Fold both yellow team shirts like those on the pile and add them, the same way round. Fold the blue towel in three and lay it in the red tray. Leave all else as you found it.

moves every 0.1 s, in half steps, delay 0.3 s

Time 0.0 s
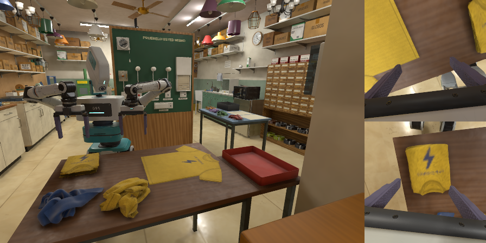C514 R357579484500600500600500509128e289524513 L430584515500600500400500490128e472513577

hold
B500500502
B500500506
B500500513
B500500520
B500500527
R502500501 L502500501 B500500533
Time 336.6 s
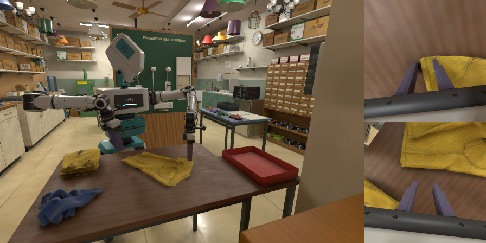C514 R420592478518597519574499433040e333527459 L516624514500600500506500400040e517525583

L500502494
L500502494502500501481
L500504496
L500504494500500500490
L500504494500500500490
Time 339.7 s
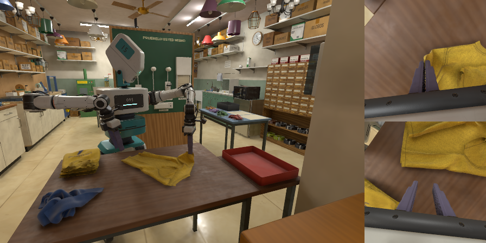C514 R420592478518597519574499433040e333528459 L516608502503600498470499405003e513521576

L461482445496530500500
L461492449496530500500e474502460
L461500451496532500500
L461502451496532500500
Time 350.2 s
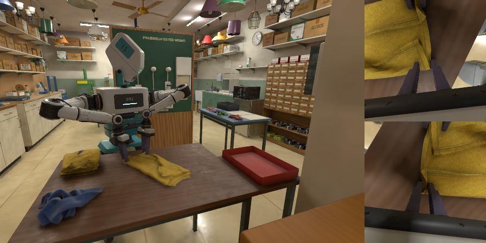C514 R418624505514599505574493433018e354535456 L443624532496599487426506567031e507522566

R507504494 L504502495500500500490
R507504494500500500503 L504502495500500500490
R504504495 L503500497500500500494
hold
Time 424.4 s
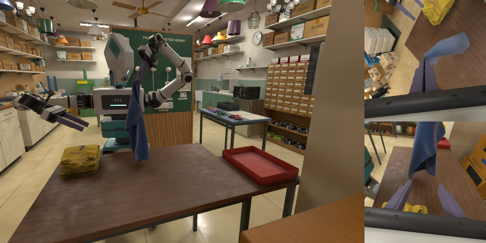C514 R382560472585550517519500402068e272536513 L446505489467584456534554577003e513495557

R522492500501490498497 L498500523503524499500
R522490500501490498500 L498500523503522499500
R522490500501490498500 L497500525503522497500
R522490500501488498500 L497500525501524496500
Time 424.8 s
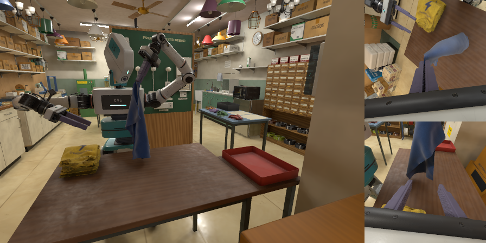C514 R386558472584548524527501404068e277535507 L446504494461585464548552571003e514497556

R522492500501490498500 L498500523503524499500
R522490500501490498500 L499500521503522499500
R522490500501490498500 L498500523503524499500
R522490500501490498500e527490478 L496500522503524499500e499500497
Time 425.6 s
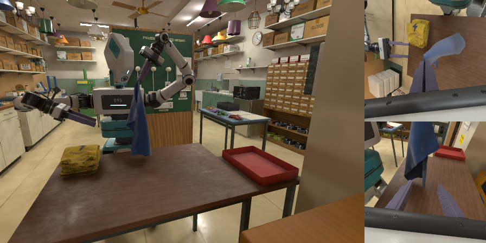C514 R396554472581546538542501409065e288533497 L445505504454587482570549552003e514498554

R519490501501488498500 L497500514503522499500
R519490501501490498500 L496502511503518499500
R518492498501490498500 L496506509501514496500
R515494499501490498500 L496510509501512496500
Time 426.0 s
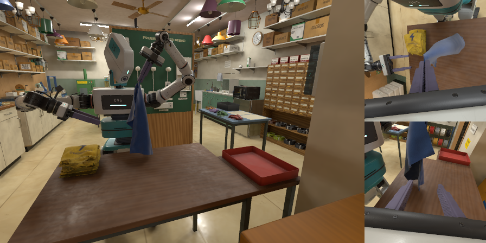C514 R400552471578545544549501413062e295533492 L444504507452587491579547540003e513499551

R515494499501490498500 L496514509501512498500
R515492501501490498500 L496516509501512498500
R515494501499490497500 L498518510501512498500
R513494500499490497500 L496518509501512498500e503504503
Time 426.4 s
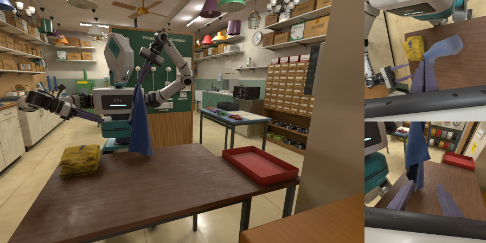C514 R404551471575543551556501417062e301533489 L443506509453588497583545531003e513499549

R508494501501490498500 L497518507501512498500
R506496500501488498500 L498516506501510498500
R506498500501488498497 L498516506501510498500
R504498501501490498500 L499512504501512498500
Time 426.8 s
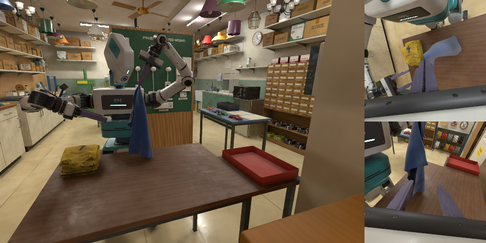C514 R407549471571542556562500422062e308533486 L443510511454589502587544524003e513501549

R501498503501492498500 L499506504501512498500
R499498502501494498500 L499502502
hold
hold
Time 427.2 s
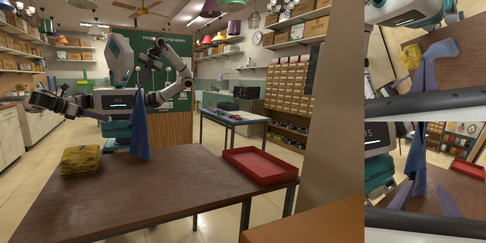C514 R408549472567541562568499427059e313533484 L442513512456590506589543517003e513502548

hold
hold
hold
hold
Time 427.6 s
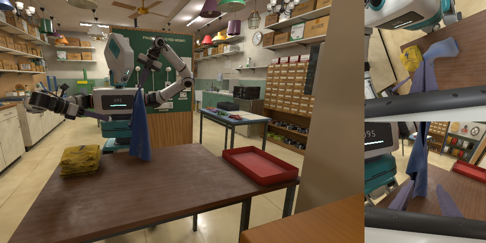C514 R408548472566540564570499429059e314534484 L442513513456590507589542515003e513502547

hold
hold
hold
hold
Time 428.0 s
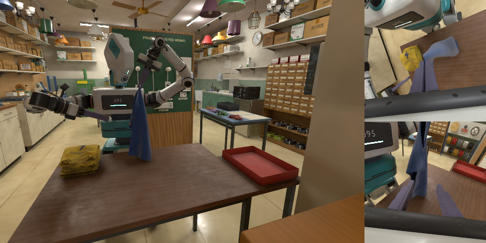C514 R408548472566540564570499428059e314534484 L442513513456590507589542516003e513502547

hold
hold
hold
hold
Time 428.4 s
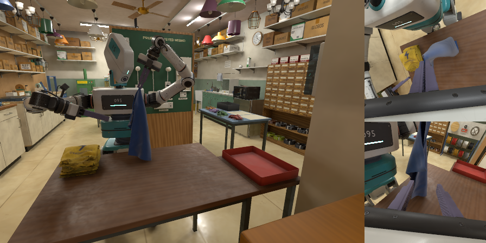C514 R408548472566540564570499428059e314534484 L442513513456590507589542516003e513502547

hold
hold
hold
hold
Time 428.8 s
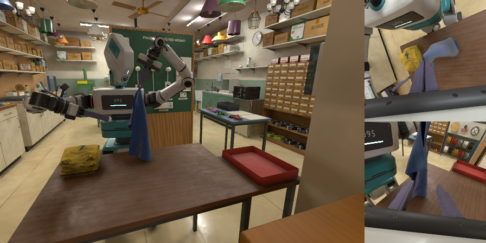C514 R408548472566540564570499428059e314534484 L442513513456590507589542516003e513502547

hold
hold
hold
hold
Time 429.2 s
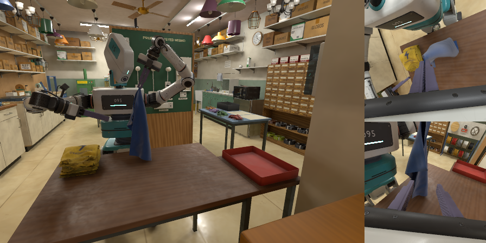C514 R408548472566540564570499428059e314534484 L442513513456590507589542516003e513502547

hold
hold
hold
hold
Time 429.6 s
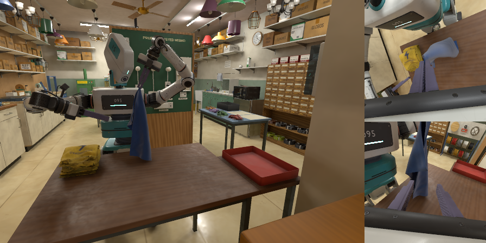C514 R408548472566540564570499428059e314534484 L442513513456590507589542516003e513502547

hold
hold
hold
hold
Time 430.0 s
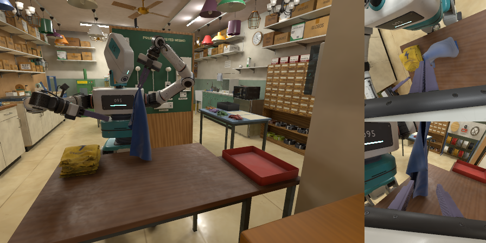C514 R408548472566540564570499428059e314534484 L442513513456590507589542516003e513502547

hold
hold
hold
hold
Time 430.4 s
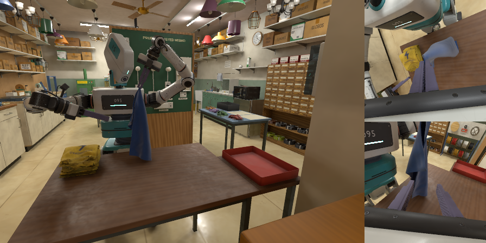C514 R408548472566540564570499428059e314534484 L442513513456590507589542516003e513502547

hold
hold
hold
R503502503499496502500
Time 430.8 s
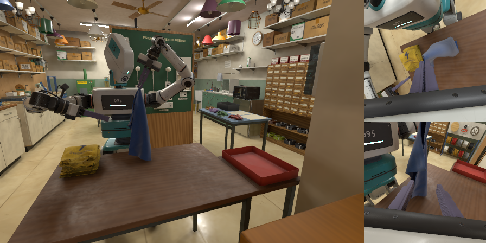C514 R408548472566540564570499428059e314534484 L442513513456590507589542516003e513502547

R504502508499492502500
R508504514497490501500
R513506518497490501500
R519506522497490501500
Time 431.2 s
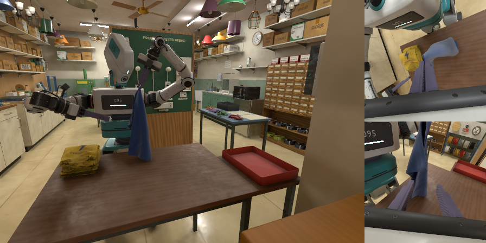C514 R408549473564541566572499431059e315533483 L442513513456590507589542516003e513502547

R522506527499490502503
R523508530499490502500
R525510531497492501500e513494499
R526508533497490501500
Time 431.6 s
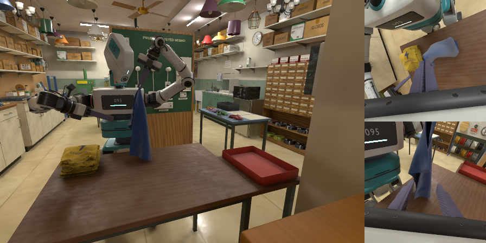C514 R412550477558542570577499436059e320533482 L442513513456590507589542516003e513502547

R526508533497490501500
R526510533499490502500
R526508533499492502500
R525508531498492499500
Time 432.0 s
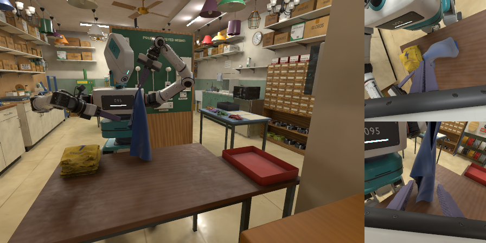C514 R417552484552544573582499442062e324533482 L442513513456590507589542516003e513502547

R522506527498490499500
R517506523497490501500
R514506520497490501500
R510504514499490502500
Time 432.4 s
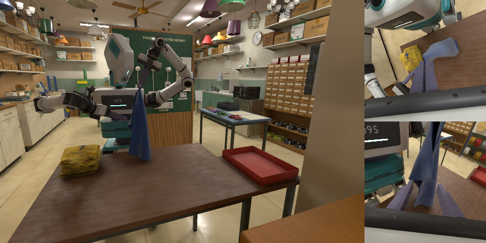C514 R422554490548545575585499447062e327533481 L442513513456590507589542516003e513502547

R505502508499492502500
hold
hold
R500500500
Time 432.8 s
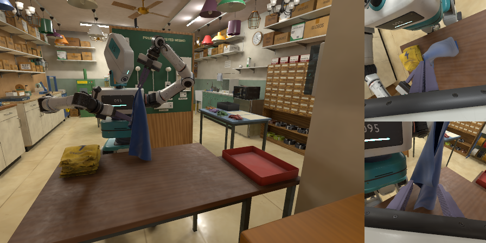C514 R425554495541547579589499454062e334533481 L442513513456590507589542516003e513502547

hold
hold
hold
hold
hold
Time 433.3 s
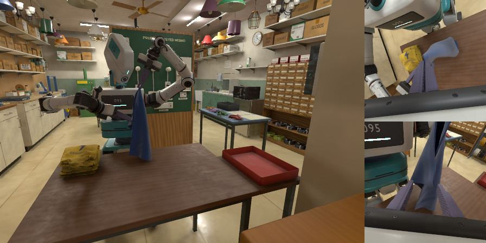C514 R425555495540547579589499455062e334533481 L442513513456590507589542516003e513502547

hold
hold
R503502503
R506504507
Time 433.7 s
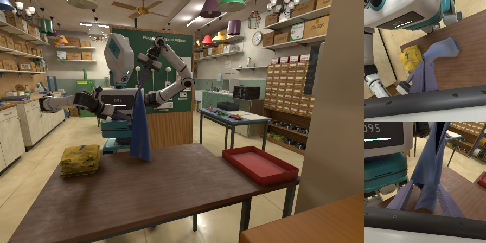C514 R425555495540547579589499455062e334533481 L442513513456590507589542516003e513502547

R511508511500498500500
R514510514
R515512516
R517512517
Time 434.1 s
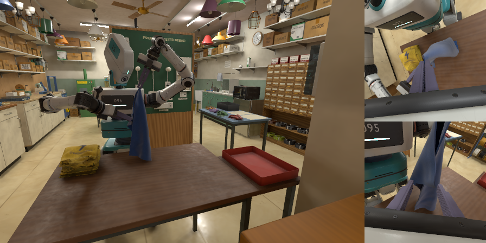C514 R426555496540547579589499455062e335533481 L442513513456590507589542516003e513502547

R517510517
R515510516
R512508513
R509506510500500500487
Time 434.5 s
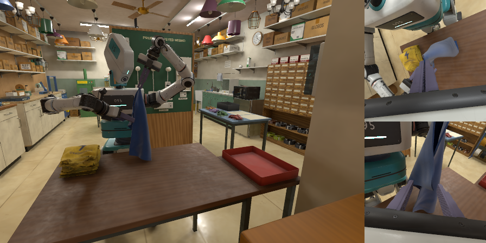C514 R429558499540547579590499455062e337534481 L442513513456590507589542516003e513502547

R506504507
hold
hold
R500500500500500500483
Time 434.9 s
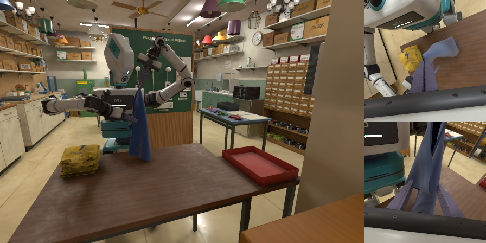C514 R432559502540547579590499455062e338535481 L442513513456590507589542516003e513502547

hold
R501500503500500500488
hold
Re500492500
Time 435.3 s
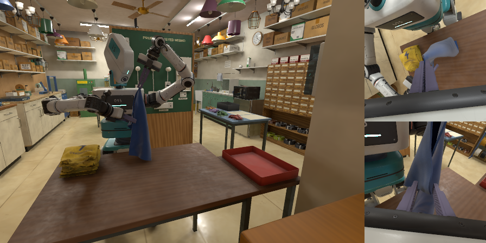C514 R432559502540547579589499455037e338535481 L442513513456590507589542516003e513502547

R500502500500500500490
R500502500500500500490
hold
hold
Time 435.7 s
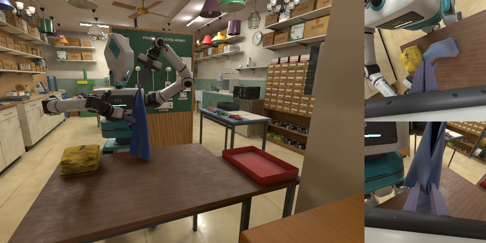C514 R432559502540547579589499455016e338534481 L442513513456590507589542516003e513502547

R501500503500500500493
hold
R502500501500500500503
R500500500
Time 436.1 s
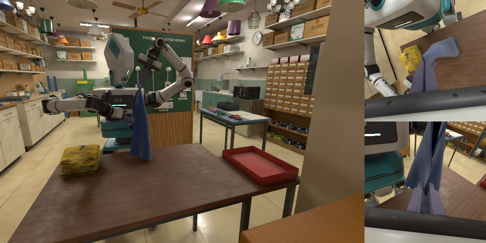C514 R432560502540547579589499455007e338534481 L442513513456590507589542516003e513502547

hold
R500500500500500500495
hold
hold
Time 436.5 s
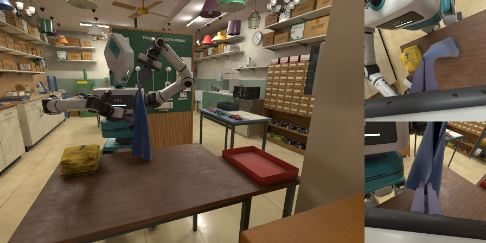C514 R432560503540547579590499455007e338534481 L442513513456590507589542516003e513502547

hold
hold
hold
hold
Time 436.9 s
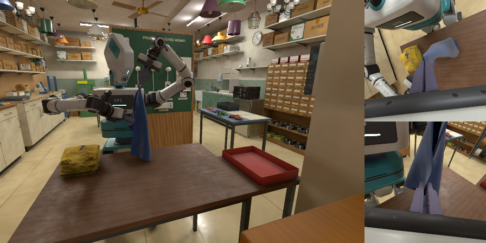C514 R432560503540547579590499455003e338535481 L442513513456590507589542516003e513502547

hold
hold
hold
hold
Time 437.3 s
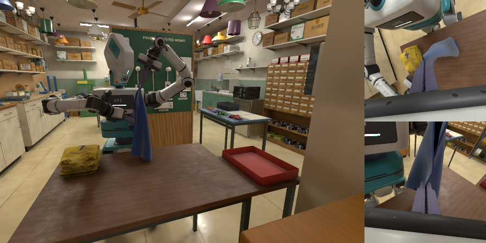C514 R432560503540547579590499455003e338535481 L442513513456590507589542516003e513502547

hold
hold
hold
hold
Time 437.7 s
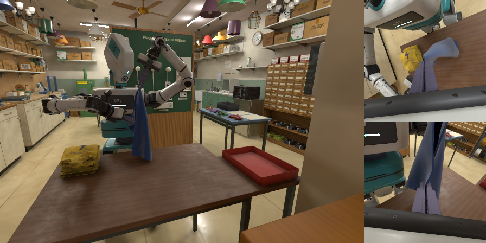C514 R432560503540547579590499455003e338535481 L442513513456590507589542516003e513502547

R499500497498504499500 L501500498498492499500
R498498495496508500500 L501498496497484501500
R496494492496510500500 L501496496499482502500
R497494490496510500500 L504496495499480502500
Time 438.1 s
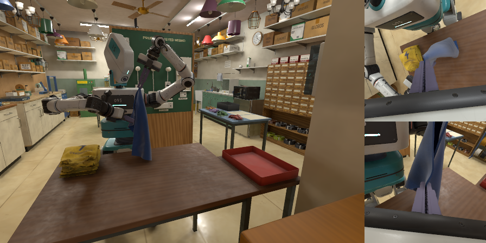C514 R432560503540547579589499455003e338534481 L442513513456590507589542516003e513502547

R495492485496510500500 L507498494497480501500
R493490485494510500500 L508496495497480501500
R493488485494510498500 L509494493499480502500
R492486482496510499500 L510494491500480500500e506496517
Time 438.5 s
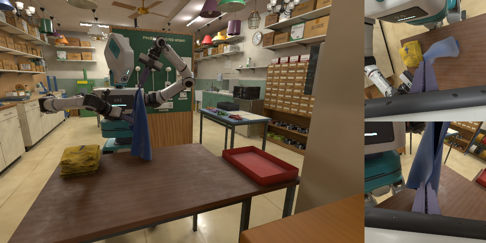C514 R432559501545549575586498450003e333533481 L443513512455589500586543527003e515502550

R490484481496510500500 L510494491500480500500e506494519
R488484481496508500500 L511494493499480502500
R488484481496508500500 L512494492497480501500
R488484481496510500500 L512494490497480501500
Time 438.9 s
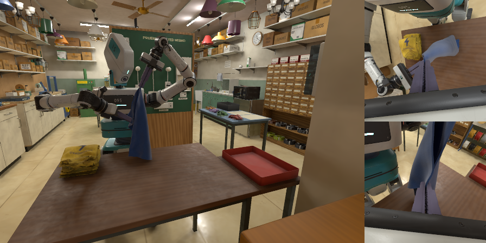C514 R430556497551552569582496443003e327530482 L445512510455589491580544540003e516501554

R490482481494510500500 L512496492499480502500
R489480483494510500500 L512494492499480502500
R489482483496510500500 L512494490499480502500
R489482483496510500500 L510496491499480502500
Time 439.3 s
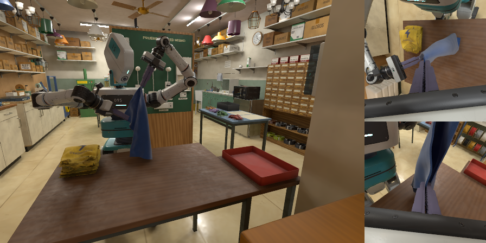C514 R428553493554555564579494438003e324528482 L447511508456588484574546550003e517502557

R490482486491510501500 L510496491497480501500
R490480486487512501500 L511496489497478501500
R489478485484514503500 L511494489497476501500
R489478485484514503500 L511494489498476499500
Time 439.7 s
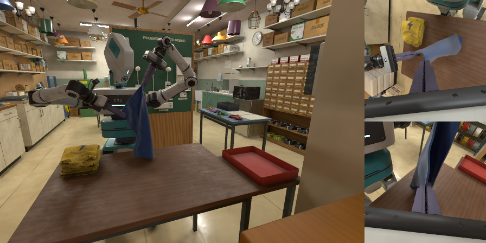C514 R425548489559558556573491432003e319524484 L450510506458588476563547561003e519502559

R487476484484514503500 L511496489498478499500e499492515
R487474484486514503500 L511496489497478501500
R487472484486512503500 L511496489496478500500
R489472485484512503500e482462521 L513496488496478500500
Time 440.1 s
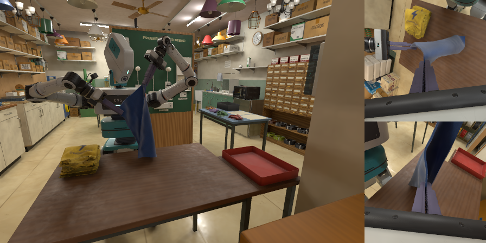C514 R423544486563565543566484427003e313518487 L452508504463587468552548571003e519501562

R489470485484514503500e482464521 L513496488497476501500
R488470487483514504500e484468520 L511496487497476501500
R488470487483514504500e489470519 L511496487497478501500
R490472486484514503500e489470519 L511498487497478501500
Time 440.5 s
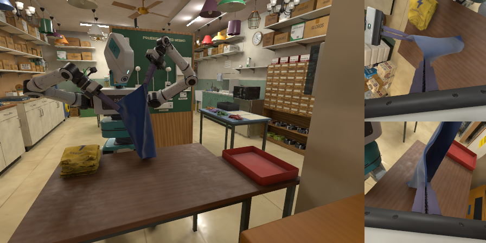C514 R420538483565570529560477423003e309510491 L455508501468586460539551577003e519500564

R494472487484512503500e490470520 L511498489497478501500
R495472490486512503500 L511498489497478501500
R495474490485514505500 L511498489496478499500
R498474489485514505500 L511500489496480499500
